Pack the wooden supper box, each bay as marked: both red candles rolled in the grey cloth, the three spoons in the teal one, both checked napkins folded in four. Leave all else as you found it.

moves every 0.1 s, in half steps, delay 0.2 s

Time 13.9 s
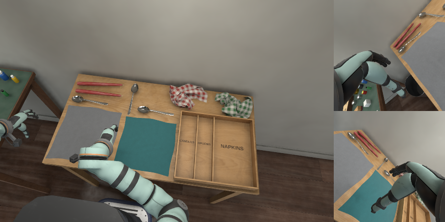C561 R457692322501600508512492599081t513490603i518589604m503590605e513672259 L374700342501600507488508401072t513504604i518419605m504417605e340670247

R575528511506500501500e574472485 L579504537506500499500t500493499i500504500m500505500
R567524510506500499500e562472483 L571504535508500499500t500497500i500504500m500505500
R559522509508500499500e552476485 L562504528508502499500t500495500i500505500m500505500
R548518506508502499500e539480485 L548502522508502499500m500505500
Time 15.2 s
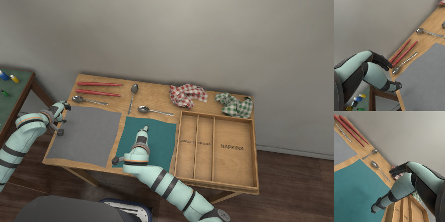C561 R484703328502598517513482598081t513490603i518589604m503590605e540662252 L401703356502599517487517402042t513488605i518433605m504432605e361676262

hold
hold
hold
L498496498
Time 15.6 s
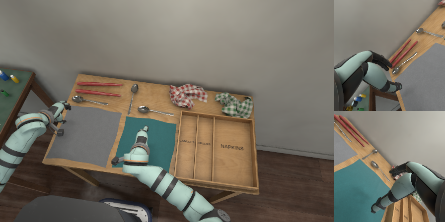C561 R484703327502598517513482598081t513490603i518589604m503590605e540662252 L402703355502599517487517402044t513489605i518432605m504432605e361676262

R500496498
Re502510502 Le502512500
Re502516504 L500496498e502520502
R500496498e502522504 L500496498e502524504
Re502524504 Le503524506
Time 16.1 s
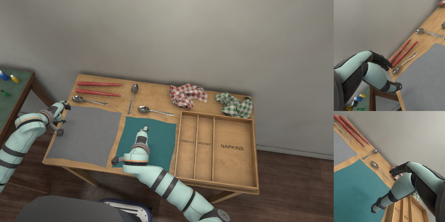C561 R484703327502598517513483598081t513490603i518589604m503590605e541664253 L401703355502599517487517402044t513489605i518432605m504432605e361678262

R500494498e501528506 Le503528506
Re501532508 Le503532508
Re499536508 Le505536510
Re499538510 Le507540513
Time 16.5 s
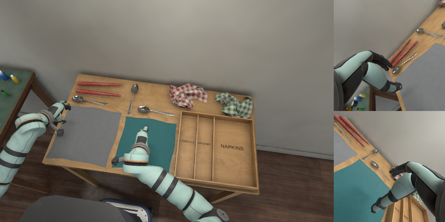C561 R484702327502598517513482598081t513490603i518589604m503590605e541670254 L401703355502599517487517402044t513489605i518432605m504432605e362684264

Re499540512 L500494498e509542515
Re497542514 Le511542517
Re495544516 Le511542517
Re493546515 Le512542519
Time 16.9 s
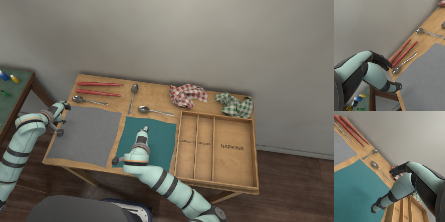C561 R484702327502598517513482598081t513490603i518589604m503590605e541679256 L402702355502598517487517402044t513489605i518432605m504432605e364693267

R498496498e490546517 Le514542521
Re488546519 Le514540521
Re488546519 Le516540522
Re486546521 Le518540524
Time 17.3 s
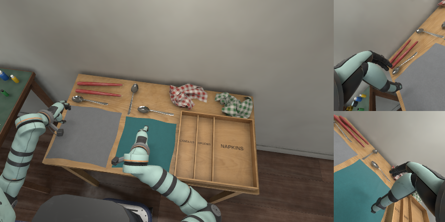C561 R484702327502598517513482598081t513490603i518589604m503590605e539689259 L402702355502598517487517402044t513489605i518432605m504432605e367703271

Re484548523 Le520540526
R500498498e482546520 L498498498e518536524
Re482540518 Le518530522
Re484532517 L500498498e516524518
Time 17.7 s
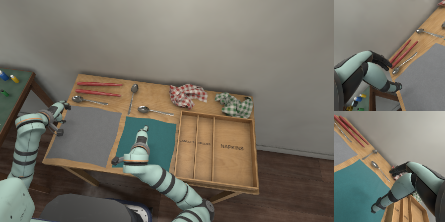C561 R484702327502598518512482598081t513490603i518589604m503590605e537697263 L401702355502598517487517402044t513489605i518432605m504432605e370709275

Re485528515 Le513520515
R498500498e487522511 Le511516513
Re491516507
hold
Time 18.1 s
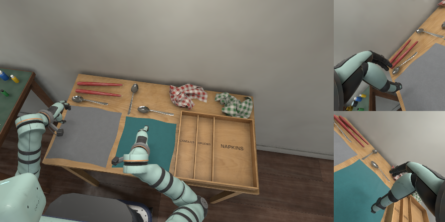C561 R484702327502598518512482598081t513490603i518589604m503590605e533705266 L402702355502598517487517402044t513489605i518432605m504432605e374715279

R500498498 L500500498
hold
hold
hold
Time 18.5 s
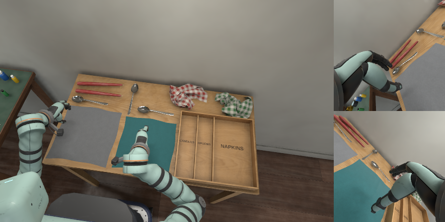C561 R484702327502598518513482598081t513490603i518589604m503590605e532707267 L402702355502598517487517402044t513489605i518432605m504432605e375717281

hold
B506500500
B520500500
B532500500
B535500500
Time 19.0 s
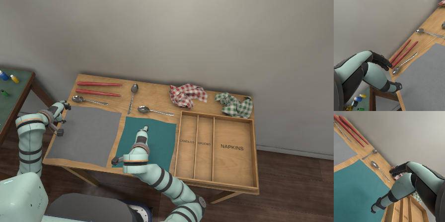C561 R484702328502598518513482598081t513490603i518589604m503590605e533707271 L402702356502598518487518402044t513489605i518432605m504432605e375716285

B528500500
B514500500
hold
hold
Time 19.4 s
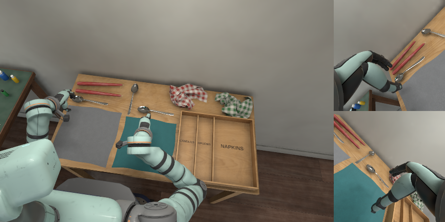C561 R486703344502599517513483598081t513490603i518589604m503590605e534707282 L404704372502599516487516402044t513489605i518432605m504432605e377717295

hold
hold
hold
hold
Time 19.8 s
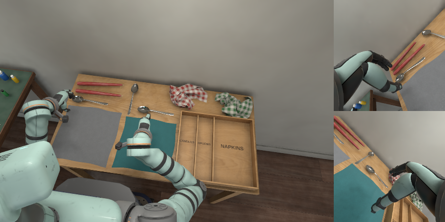C561 R485702341502598518512482598081t513490603i518589604m503590605e534707282 L403702369502598518487518402044t513489605i518432605m504432605e377716296

hold
hold
hold
L504506520498500500500e480490518
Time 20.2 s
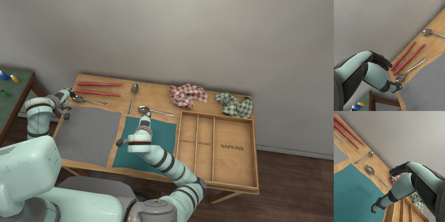C561 R486702343502598517513482598081t513490603i518589604m503590605e534707282 L403703371502599517487517402044t513489605i518432605m504432605e377717296

L510518547496500500500t500499500e467482535
R500498502 L515526562496500500500i500501500m500501500e476478540
L516528570496498500500i500501500m499500500e490476543
L517530576498498500500t500495500i500503500m500502500
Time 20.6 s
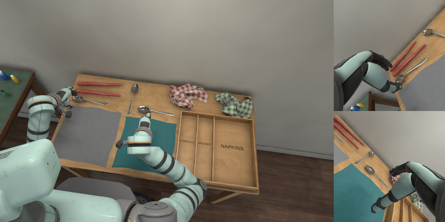C561 R486702342502598517513482598081t513490603i518589604m503590605e534707282 L405705377502599515487515402044t513489605i518432605m504432605e372713302

L519534578498500500500t500499500i500501500
L517534576498500500500t500496500i500503500
L516534570498500500500t500500499i500501500
L513534555498500500500t500501500
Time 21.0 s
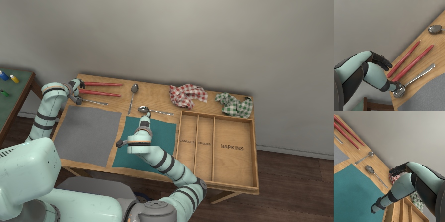C561 R486702342502598518513482598081t513490603i518589604m503590605e534707282 L409713394501599511488511401040t513486605i518434605m504433605e373707312

L508534541498498500500i500499500
L504534526498500500500
L503534514498500500500
L501536508
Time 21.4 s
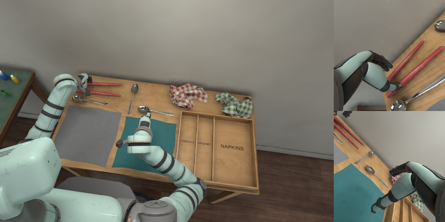C561 R486702342502598517513482598081t513490603i518589604m503590605e534707282 L412722406500600508489508401040t513487605i518435605m504434605e375703317

L501534506498500500500
L500528504
L500520504498500500500
L500510500
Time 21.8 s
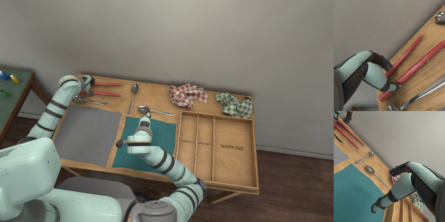C561 R486702342502598517513482598081t513490603i518589604m503590605e534707282 L412730408500600506489506401040t513487605i518434605m504434605e376703318

hold
hold
hold
L500504500t500499500i500501500
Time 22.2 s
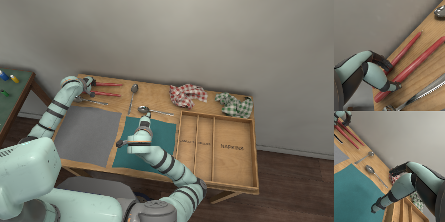C561 R486702342502598517513482598081t513490603i518589604m503590605e534707282 L412732408500600505489505401040t513487605i518434605m504434605e376703318

L500510500498500500500t500498500i500502500m500502500
L500512498496500500500t500495500i500503500
L500516498496500500500t500498500i500502500m500502500
L500516498t500496500i500503500
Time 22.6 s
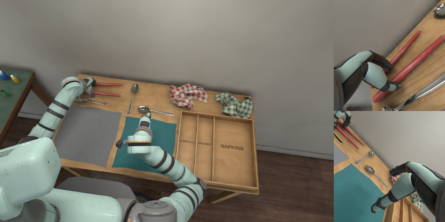C561 R486702342502598517513482598081t513490603i518589604m503590605e534707282 L412734408500600504489504401038t513486605i518435605m504435605e376703318

L500516498498500500500t500499500i500501500m500502500
L500514498496500502500
L500508498t500501500
L500502498498500500500
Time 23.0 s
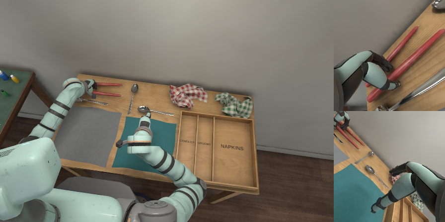C561 R486702342502598517513482598081t513490603i518589604m503590605e534707282 L412739408500600501489501401033t513483605i518438605m504437605e377702319

hold
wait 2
Lt500495500i500505500m500505500
hold
Lt500497500i500502500m500502500
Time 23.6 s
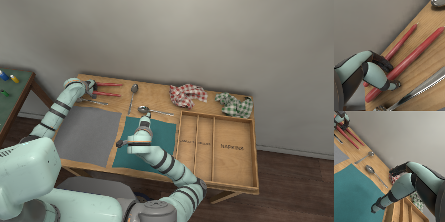C561 R486702342502598517513482598081t513490603i518589604m503590605e534707282 L412740408500600500489500401033t513484605i518438605m504438605e377702319

Lt500495499i500503499m500501499
Lt500498500i500503500m500502500
Lt500495500i500505500m500505500
hold
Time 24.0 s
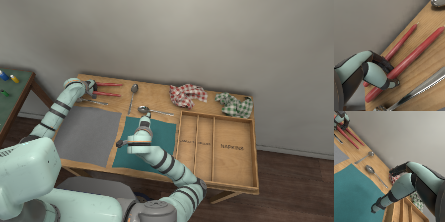C561 R486702342502598517513482598081t513490603i518589604m503590605e534707282 L412740408500600500489500401022t513478604i517443605m504442605e377702319

Lt500496500i500504500m500505500
Lt500498499m500501500
Lt500493497i500505498m500501499
Lt501488496i500508497m500502498
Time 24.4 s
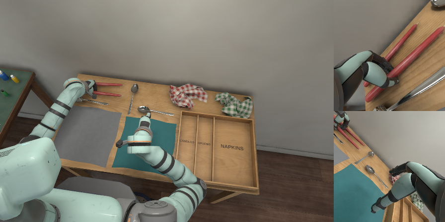C561 R486702342502598517513482598081t513490603i518589604m503590605e534707282 L412740408500600500489500401016t513476605i518447606m504446605e377702319

Lt501487496m500503498
Lm500504499
hold
Lt501489497
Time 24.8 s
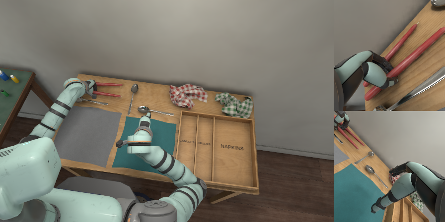C561 R486702342502598517513482598081t513490603i518589604m503590605e534707282 L412740408500600500489500401014t513474604i518448605m504446604e377702319

hold
hold
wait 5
L498488496
L499480494
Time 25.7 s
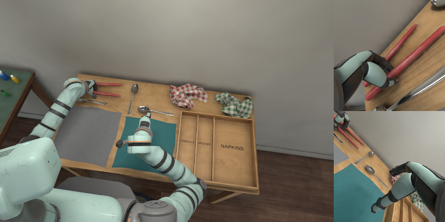C561 R486702342502598517513482598081t513490603i518589604m503590605e534707282 L412740408500600500489500401014t513474604i518448605m504446605e377702319

L499474492
L501470490
L501470490
L499470492
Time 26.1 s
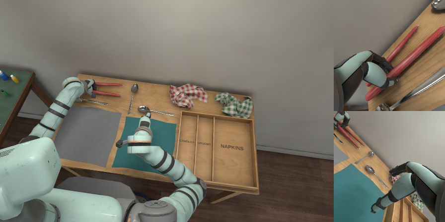C561 R486702342502598517513482598081t513490603i518589604m503590605e534707282 L412736407500600500489500401014t513474604i518448605m504446605e377703318

L499474492
L501480494
L500488496
hold
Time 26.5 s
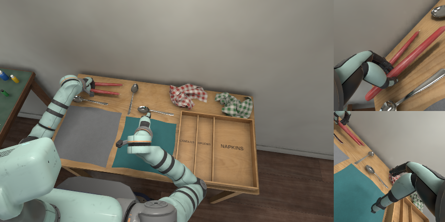C561 R486702342502598517513482598081t513490603i518589604m503590605e534707282 L412731406500600500489500401014t513474604i518448605m504446605e377703318

hold
L498496478
L496496453500502500500e485522471
L494498437
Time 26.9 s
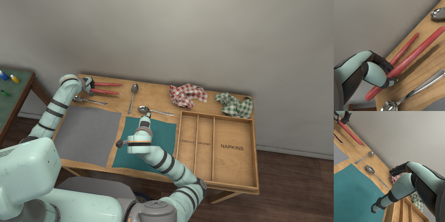C561 R486702342502598517513482598081t513490603i518589604m503590605e534707282 L412730406500600500489500401014t513474604i518448605m504446605e377703318

L492498427500502500500
L493498419
L493498417498502500500
L493500419
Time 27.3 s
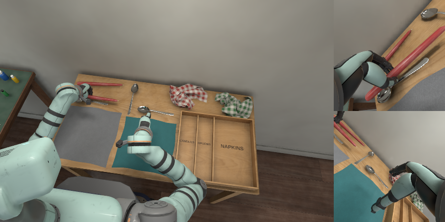C561 R486702342502598517513482598081t513490603i518589604m503590605e534707282 L410730391500600501488501401014t513474604i518448605m504446605e373712305

L493500425498502502500
L496500437
L497500449500502500500
L497504462
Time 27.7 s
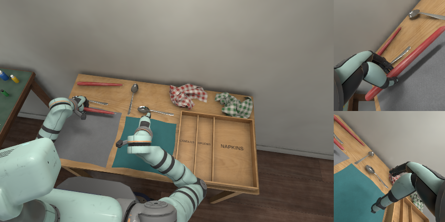C561 R486702342502598517513482598081t513490603i518589604m503590605e534707282 L409730374500600500487500401014t513474604i518448605m504446605e371717292

L499508472
L498516478t502489497m500504498e485504483
L498520482
L497522484498500500500
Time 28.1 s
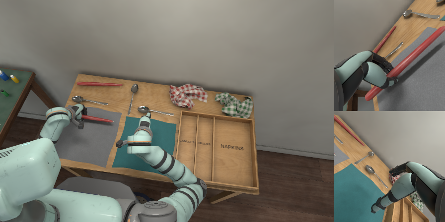C561 R486702342502598517513482598081t513490603i518589604m503590605e534707282 L408732367500600501486501401014t513474604i518448605m504446605e368719286

L499522484
L499518486
L499512492
L499506494
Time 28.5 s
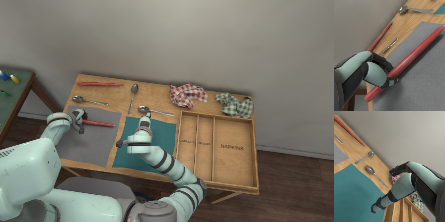C561 R486702342502598517513482598081t513490603i518589604m503590605e534707282 L408738364500600500486500401014t514474604i518448605m504447604e366720282

hold
hold
hold
hold
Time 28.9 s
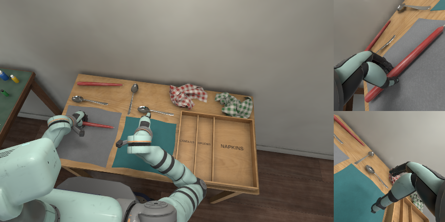C561 R486702342502598517513482598081t513490603i518589604m503590605e534707282 L408739363500600500486500401014t514474604i518448605m504447604e366720281

hold
L500496500
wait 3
L500498498
hold
Lt500494499i500504499m500502500
Lt499500500i500501500m500501500
Lt500501500i500499500m500499500
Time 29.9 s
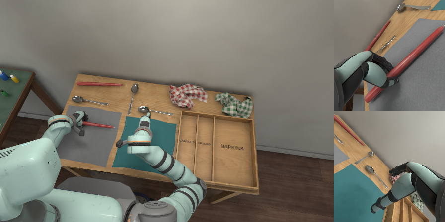C561 R486702342502598517513482598081t513490603i518589604m503590605e534707282 L408739363500600500486500401014t514474604i518448605m504447604e366720282

Lt500501500i500498500m500498500
Lt500501500i500497500m500497500
Lt500502500m500497500
Lm500499500
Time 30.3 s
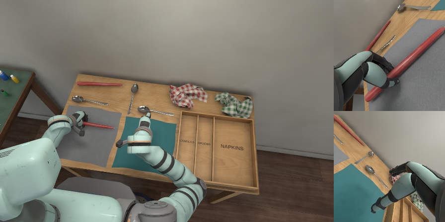C561 R486702342502598517513482598081t513490603i518589604m503590605e534707282 L408739363500600500486500401018t513476604i518446605m504445605e366720282

Li500498500m500499500
Lt500501500
Lt500501500m500499500
Lt500505500i500495500m500495500
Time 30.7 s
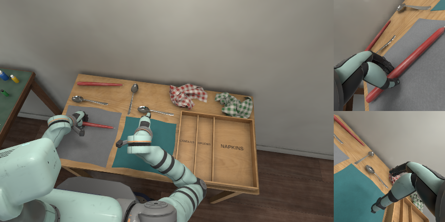C561 R486702342502598517513482598081t513490603i518589604m503590605e534707282 L408739363500600500486500401022t513478604i518443605m504443605e366720282

Lt500505500m500495500
Lt500505500i500496500
Lm500498500
hold
hold
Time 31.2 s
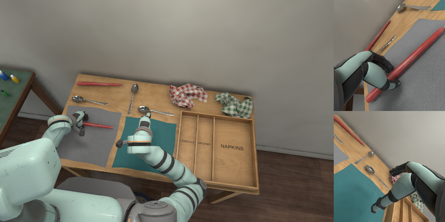C561 R486702342502598517513482598081t513490603i518589604m503590605e534707282 L408739363500600500486500401032t513483604i518438605m504438605e366720282

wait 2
L500478502
L501458508
L501456512
L501460516
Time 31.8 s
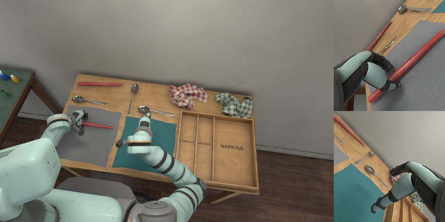C561 R485702342502598517513482598081t513490603i518589604m503590605e534707282 L408735364500600500486500401033t513484604i518438605m503438605e368719284

L502472526502498500500
L503484538504496500500
L503488556506494501500
L504490573506494499500
